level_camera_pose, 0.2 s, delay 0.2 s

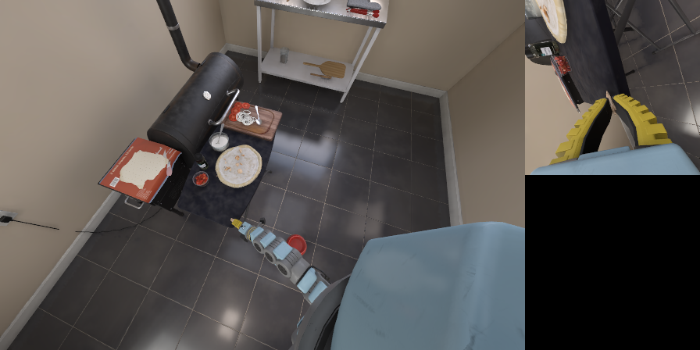R -141 939 159, -67 59 44, 50 81 -32, 3. Base. Camera 1696, 0 91 42, 100 0 0
R465735290433559544550581468003 B500500500

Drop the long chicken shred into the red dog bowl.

R461724292433560544550580467000
